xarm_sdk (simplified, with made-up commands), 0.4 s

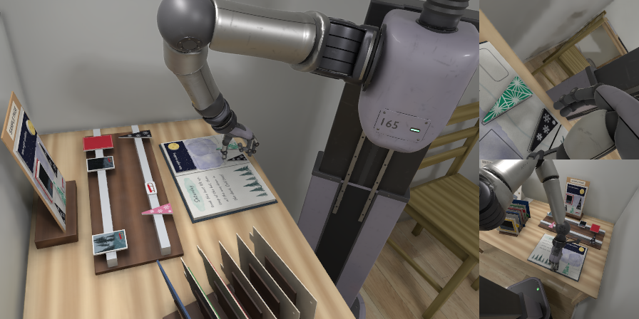R -4 -337 32, 0 0 -100, -68 73 0, 59, tips 13 3 105, 20 75 105, 5 76 105, -8 34 55. Base. Camera 764 -127 623, -77 -20 -61, -33 94 11
arm.set_servo_cartesian([-4.2, -336.7, 32.4, -179.8, 0.2, -136.9])
arm.set_gripper_position(626)
arm.move_thumb(12.8, 3.4, 104.8)
arm.move_index(19.7, 75.1, 105.4)
arm.move_middle(5.4, 75.6, 105.2)
arm.move_ring(-8.4, 34.2, 55.3)
base.move(0.0, 0.0, 0.0)

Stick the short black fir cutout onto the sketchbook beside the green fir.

arm.set_servo_cartesian([-4.2, -336.9, 32.8, -179.9, 0.1, -136.9])
arm.set_gripper_position(545)
arm.move_thumb(12.8, 6.4, 104.8)
arm.move_index(19.7, 71.1, 105.4)
arm.move_middle(5.4, 71.1, 105.2)
arm.move_ring(-8.4, 34.2, 55.4)
